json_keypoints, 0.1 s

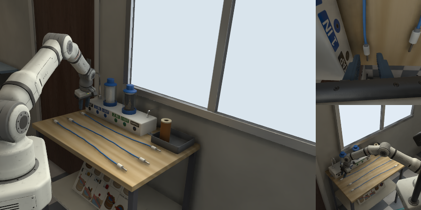R 410 661 64, -3 31 -95, -90 -42 -11, 32. Camera 134 -813 616, 43 84 -33, 90 -43 8
{"arm": {"points": [413.5, 623.7, 178.2, 433.2, 672.2, 67.2, 386.4, 650.3, 61.5]}}

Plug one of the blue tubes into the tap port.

{"arm": {"points": [414.5, 628.7, 169.4, 433.5, 675.0, 57.8, 390.1, 655.1, 52.4]}}
